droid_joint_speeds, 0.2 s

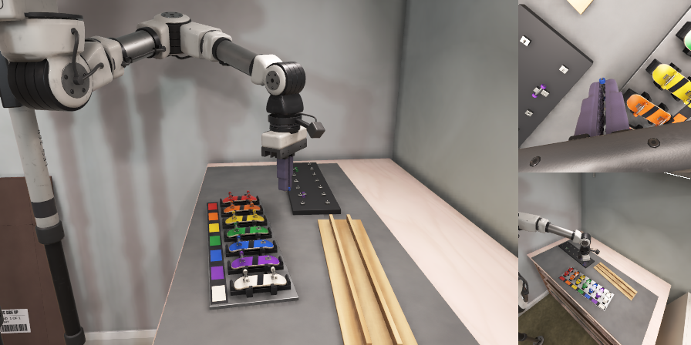R joints -61 104 101 119 83 74 -12, 668 26 86, 1 0 -100, -68 -73 -1, 5. Torso joints 608. Base. Camera 500 -749 375, 13 94 -31, 99 -15 -2

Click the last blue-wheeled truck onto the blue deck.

[0.39, -0.01, -0.07, 0.37, 0.06, 0.00, 0.30, 1.00, 0.000, 0.000, 0.000, 0.00]
